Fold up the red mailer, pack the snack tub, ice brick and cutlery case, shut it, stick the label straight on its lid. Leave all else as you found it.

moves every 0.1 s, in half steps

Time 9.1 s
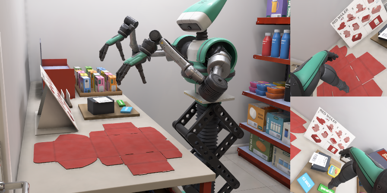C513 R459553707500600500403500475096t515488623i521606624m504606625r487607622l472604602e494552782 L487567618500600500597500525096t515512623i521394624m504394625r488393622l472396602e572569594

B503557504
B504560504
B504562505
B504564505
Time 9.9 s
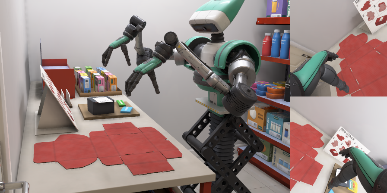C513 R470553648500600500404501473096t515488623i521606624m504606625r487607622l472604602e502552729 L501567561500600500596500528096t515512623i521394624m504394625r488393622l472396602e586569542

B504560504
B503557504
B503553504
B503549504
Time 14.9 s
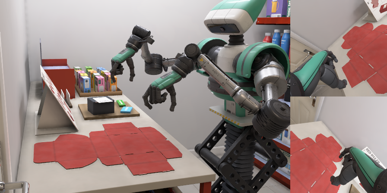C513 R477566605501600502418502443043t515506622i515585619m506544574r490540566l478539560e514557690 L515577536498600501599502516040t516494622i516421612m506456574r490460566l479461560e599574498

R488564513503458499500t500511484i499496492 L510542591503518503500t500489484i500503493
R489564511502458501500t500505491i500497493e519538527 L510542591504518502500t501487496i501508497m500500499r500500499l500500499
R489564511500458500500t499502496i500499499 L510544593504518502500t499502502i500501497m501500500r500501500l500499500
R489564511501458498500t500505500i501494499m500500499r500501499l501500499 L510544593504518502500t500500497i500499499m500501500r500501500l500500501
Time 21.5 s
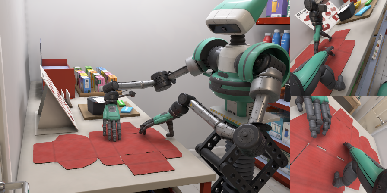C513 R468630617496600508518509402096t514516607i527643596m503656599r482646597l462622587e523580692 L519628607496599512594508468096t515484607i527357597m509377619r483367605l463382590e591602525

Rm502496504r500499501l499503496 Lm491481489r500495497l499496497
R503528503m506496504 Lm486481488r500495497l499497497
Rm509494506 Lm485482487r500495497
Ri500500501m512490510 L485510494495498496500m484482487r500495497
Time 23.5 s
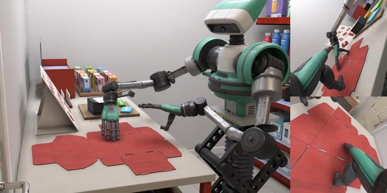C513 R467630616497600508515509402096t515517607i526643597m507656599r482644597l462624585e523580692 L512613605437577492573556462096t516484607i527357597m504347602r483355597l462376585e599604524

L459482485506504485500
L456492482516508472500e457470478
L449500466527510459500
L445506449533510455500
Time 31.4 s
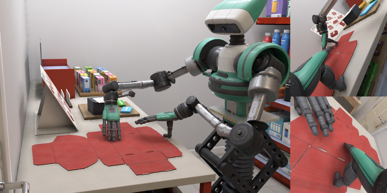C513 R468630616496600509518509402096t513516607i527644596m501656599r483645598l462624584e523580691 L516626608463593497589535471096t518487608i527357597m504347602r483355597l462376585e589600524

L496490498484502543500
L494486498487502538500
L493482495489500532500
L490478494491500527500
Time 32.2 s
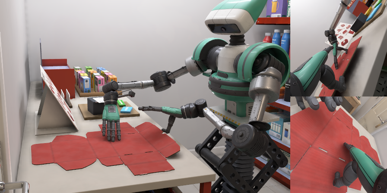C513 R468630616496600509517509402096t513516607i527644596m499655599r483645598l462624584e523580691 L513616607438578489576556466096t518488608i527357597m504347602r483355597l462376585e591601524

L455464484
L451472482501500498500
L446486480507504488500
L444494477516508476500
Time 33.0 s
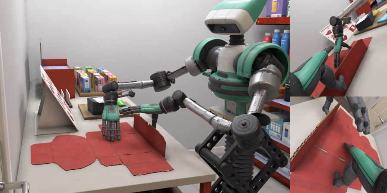C513 R468630616496600509517509402096t514517607i527644596m498656599r483645598l462624584e523580691 L497612595461591512587540472096t518486607i527357597m504347602r483355597l462376585e586591515

L459506436505502509500
L464514444503500510500
L467522460503500508500
L469528474503500508500
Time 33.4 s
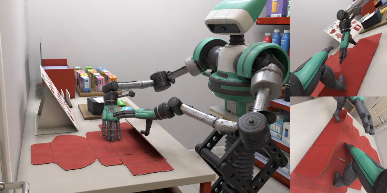C513 R468630616496600509517509402096t514517607i527644596m498655599r483645598l462624584e523580691 L490615586456589515584547472096t518485607i527357597m504347602r483355597l462376585e590588510

L477528486501500507500
L484526491500500506500
L484524491500500504500
Ri500500499m512496506r499505493 L487520490500500500500
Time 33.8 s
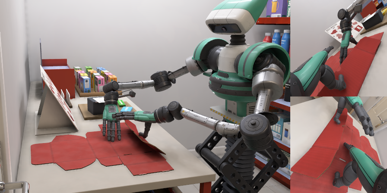C513 R468630616496600509517509402096t513516607i527644596m497655599r483645598l462624584e523580691 L489616586453587516582550473096t518483607i527357597m504347602r483355597l462376585e591590511

Rm517493508r499506492 L503498493498500495500
Ri500502497m517490511r499505492 L525478493496500490500
Ri501506492m517486515r500500499 L552472495495508487500
Ri500506492m516484515r500498503 L573478495493518486500
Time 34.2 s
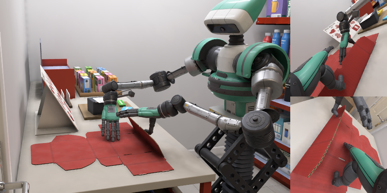C513 R467630616497600509516510402096t517517607i527647593m504657598r482647595l462624584e523580692 L497612585460591514585542469096t516484607i527357597m504347602r483355597l462376585e592586507

Ri500505492m516482516 L583502487493526486500
L583522471495532487500
L578532446496538490500
L571532427497542492500
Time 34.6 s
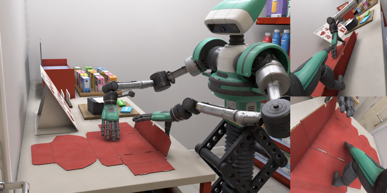C513 R468630616497600508515509402096t516516607i527648591m507655600r482647595l462624584e523580692 L514616578471594518578534448096t516484607i527357597m504347602r483355597l462376585e603574497

L550520432502534496500e555408462
L529510449504522502500e534434480
L520506463505516504500
L518508466507514505500
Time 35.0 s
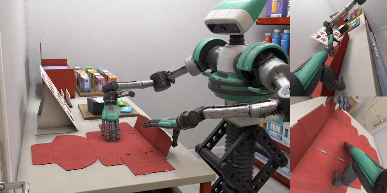C513 R468630616497600508515509402096t516516607i527648591m507655600r482647595l462624584e523580692 L521619569473593524569536437096t516484607i527357597m504347602r483355597l462376585e612559491

L514506465507514505500
L516506467508514506500
L514506471511516509500
L512504475511514509500
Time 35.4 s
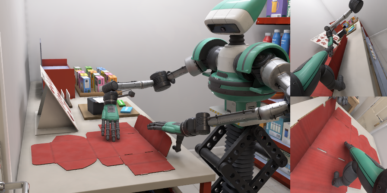C513 R468630616497600508515509402096t516516607i527648591m507655600r482647595l462624584e523580692 L525620562471590534559544432096t516484607i527357597m504347602r483355597l462376585e619557491

L506500485508508507500
L500500496
L497502501500500500500
hold
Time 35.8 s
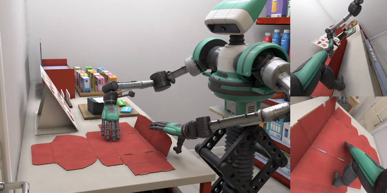C513 R468630616497600508515509402096t516516607i527648591m507655600r482647595l462624584e523580692 L525620560470588536556547432096t516484607i527357597m504347602r483355597l462376585e621558491

L497500501
hold
hold
L483496489500504500500
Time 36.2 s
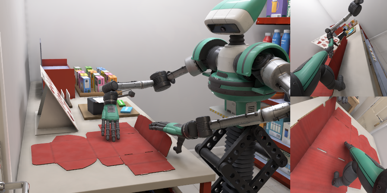C513 R468630616497600508515509402096t516516607i527648591m507655600r482647595l462624584e523580692 L525620561470588536556547432096t516484607i527357597m504347602r483355597l462376585e621558491

L469492476500508500500
L458488472500510500500
L453484478501512498500
L446482489501514498500
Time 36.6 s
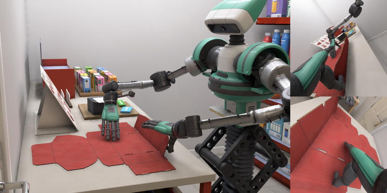C513 R468630616497600508515509402096t516516607i527648591m508655600r482647595l462624584e523580692 L517616556473588539551547428096t516484607i527357597m504347602r483355597l462376585e615561492

L441482497498514499500
L440482510498514499500
L443484522500516500500
L449490535500522500500
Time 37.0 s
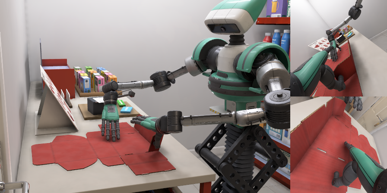C513 R468630616497600508515509402096t516516607i527648591m508655600r482647595l462624584e523580692 L506613559478588542542547422096t516485607i527357597m504347602r483355597l462376585e603565494

L457494543500526500500
L468498552500528500500
L478500558500528500500
L492504562500528500500
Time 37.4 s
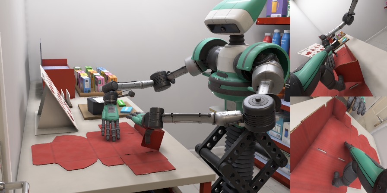C513 R468630616497600508515509402096t516516607i527648591m508655600r482647595l462624584e523580692 L500613570487588545525547415096t516485607i527357597m504347602r483355597l462376585e589570500

L502506559499528502500
L511510552500526500500
L518510546500522500500
L522510537500518500500
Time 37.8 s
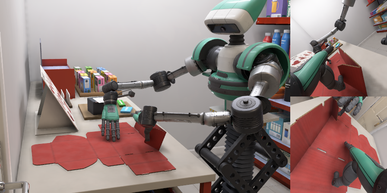C513 R468630616497600508515509402096t516516607i527648591m508655600r482647595l462624584e523580692 L504614581494588547510547412096t516485607i527357597m504347602r483355597l462376585e581573505

L521510528500516500500e489500506
L518508520501512498500
L512506513501508498500
L506504507500506500500
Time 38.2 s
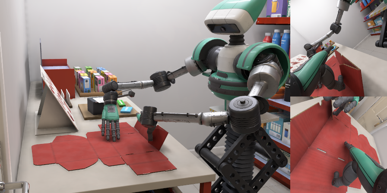C513 R468630616497600508515509402096t516516607i527648591m509655600r482647595l462624584e523580692 L508615584499588547503547412096t516484607i527357597m504347602r483355597l462376585e579573506

L500502500500502500500
L479494483500490500500
L459488464500476500500
L451484441500466500500
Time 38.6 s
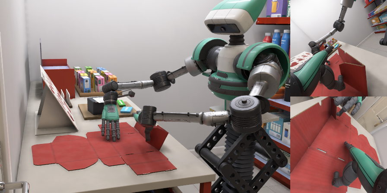C513 R468630616497600508515509402096t516516607i527648591m509655600r482647595l462624584e523580692 L503614580494588546512547412096t515484607i527357597m504347602r483355597l462376585e580573505

L456484423500462500500
L471488406500460500500e546478467
L482494397498462499500
L470506395493462495500
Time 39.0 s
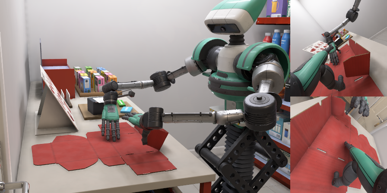C513 R468630616497600508515509402096t516516607i527648591m509655600r482647595l462624584e523580692 L497611560482589542535546419096t516484607i527357597m504347602r483355597l462376585e589569499

L447520398486464492500
L430530407477460488500
L423534419471454486500e466470503
L426532433468450483500
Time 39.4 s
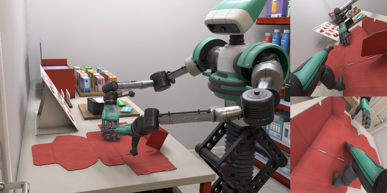C513 R468630616497600508515509402096t516516607i527648591m509655600r482647595l462624584e523580692 L483618540481596521563529428096t516484607i527357597m504347602r483355597l462376585e587565499

L433530442466448482500
L440530452467452484500
L449530460470460488500
L461532473473472491500
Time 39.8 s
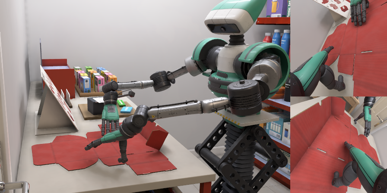C513 R468630616497600508515509402096t516516607i527648591m509655600r482647595l462624584e523580692 L472624530489599496585507448096t516484607i527357597m504347602r483355597l462376585e577559502

L474536485479482493500
L484534496486492497500
L493528501
L497516503
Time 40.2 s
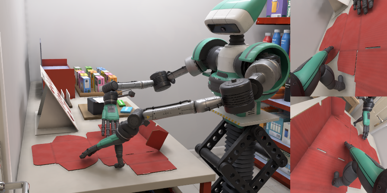C513 R468630616497600508515509402096t516516607i527648591m509655600r482647595l462624584e523580692 L470629528491599488588502453096t515484607i527357597m504347602r483355597l462376585e572558505

hold
hold
L503510510501498498500
L505506519
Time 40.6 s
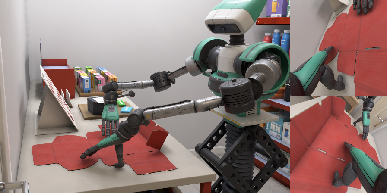C513 R468630616497600508515509402096t516516607i527648591m509655600r482647595l462624584e523580692 L470629529492599487588501453096t514484607i527357597m504347602r483355597l462376585e572558505

L501506524500498500500
L495506524
L493506517
hold
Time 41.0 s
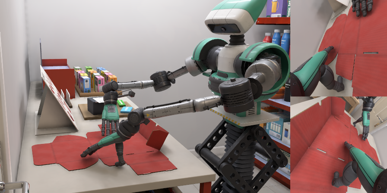C513 R468630616497600508515509402096t516516607i527648591m509655600r482647595l462624584e523580692 L470629532492599487589501454096t512485607i527357597m504347602r483355597l462376585e572558506

L496506509
hold
L496506509504500502500
L498502506521500507500
L498498504538500513500
L498496504547500517500
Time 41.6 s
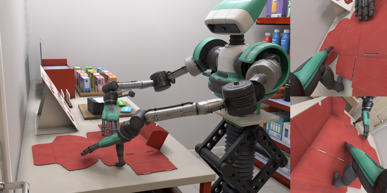C513 R468630616497600508515509402096t516516607i527648590m509655600r482647595l462624584e523580692 L470628532488599500588511455096t512486607i527357597m504347602r483355597l462376585e575561504

L498496504549500518500
L498496504549500518500
L498498506549500518500
L498494506545500516500e518552514
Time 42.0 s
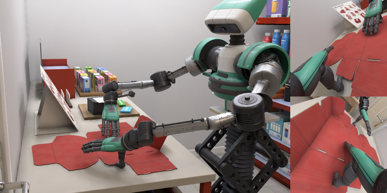C513 R468630616497600508515509402096t516516607i527649590m509655600r482647595l462624584e523580692 L470625532476592532585536462096t513485607i527357597m504347602r483355597l462376585e582572504

L496490505540500514500
L495488507532500511500
L495484511526500511500
L493478517517500507500
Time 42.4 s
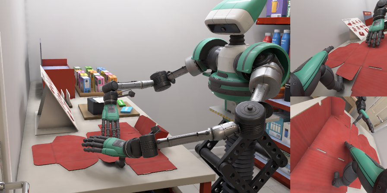C513 R468630616497600508515509402096t516516607i527649590m509655600r482647595l462624584e523580692 L470622532469580551582550472096t513485607i527357597m504347602r483355597l462376585e584578506

L490474524
L487472531
L487472538
L483474541
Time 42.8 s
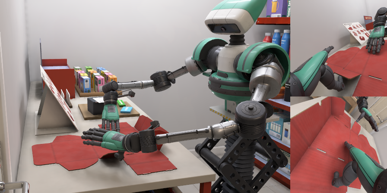C513 R468630616497600508515508402096t516516607i527649590m509655600r482647595l462624584e523580692 L469616537468578554581552474096t515485607i527357597m504347602r483355597l462376585e584577506

L483472536497500501500
L486478540483506504500
L488484545465514507500e480462492
L486494555450522512500
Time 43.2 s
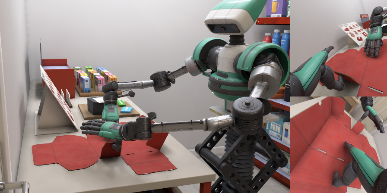C513 R468630616497600508515509402096t516516607i527649590m509655600r482647595l462624584e523580692 L466611544468583545579550464096t515485607i527357597m504347602r483355597l462376585e581573505

L485502559447528513500
L484506560468524510500
L482508553491514507500
L483514547500506504500
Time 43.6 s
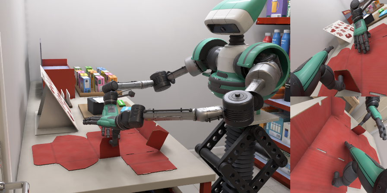C513 R468630616497600508515509402096t516516607i527649590m509655600r482647595l462624584e523580692 L463612556467590529567544441096t515485607i527357597m504347602r483355597l462376585e574569508

L483520543
L485526537
L486532529e483510519
L489532521e489510517
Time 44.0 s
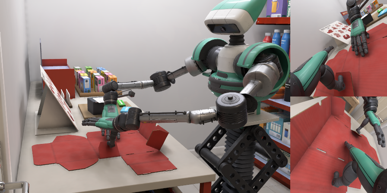C513 R468630616497600508515509402096t516516607i527649590m509655600r482647595l462624584e523580692 L461617564466589530566545440096t515484607i527357597m504347602r483355597l462376585e570572512

L491530516e491512516
L494526510
L495520507
L497512503
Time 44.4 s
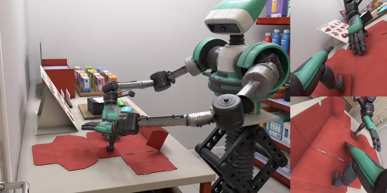C513 R468630616497600508515509402096t516516607i527649590m509655600r482647595l462624584e523580692 L459622566466589530567545440096t515484607i527357597m504347602r483355597l462376585e569574515

L497504501
L500482496
L501458487
L508440469
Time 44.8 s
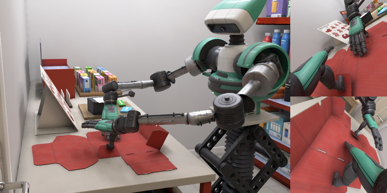C513 R468630616497600508515509402096t516516607i527649590m509655600r482647595l462624584e523580692 L460618565466589530567545441096t515484607i527357597m504347602r483355597l462376585e569572513

L517440449
L525454428499496497500e535466456
L533474419497494492500
L554494416498500495500
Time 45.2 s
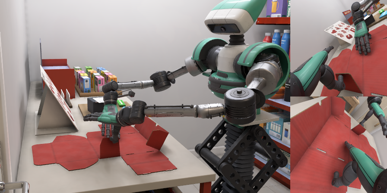C513 R468630616497600508515509402096t516516607i527649589m509655600r482647595l462624584e523580692 L464608554466590528568544441096t515484607i527357597m504347602r483355597l462376585e576565505

L574510420499510497500
L586522423499514497500
L589524426496512494500
L590524429492506488500e574476468
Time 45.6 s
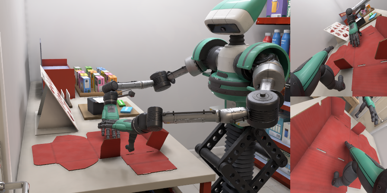C513 R468630616497600508515509402096t516516607i527649589m509655600r482647595l462624584e523580692 L483611536471591528565541436096t516484607i527357597m504347602r483355597l462376585e592566497

L588524432485498483500
L579532435477486478500
L566542439470478477500
L547546450470476479500
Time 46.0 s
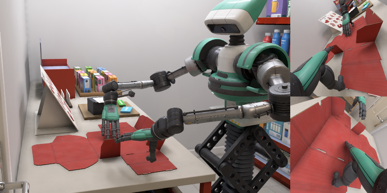C513 R468630616497600508515509402096t516516607i527649589m509655600r482647595l462624584e523580692 L500617521482598512575522437096t516484607i527357597m504347602r483355597l462376585e606559492

L528546464473476482500
L513542479476482486500
L506540492480488490500
L501534498489494495500
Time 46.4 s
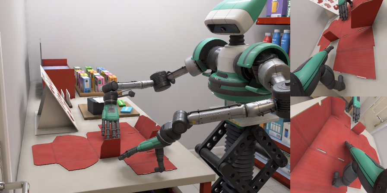C513 R468630616497600508515509402096t516516607i527649589m509655600r482647595l462624584e523580692 L505626515492599493584503446096t516484607i527357597m504347602r483355597l462376585e607557491

L497528501
L497516501498500499500
hold
hold
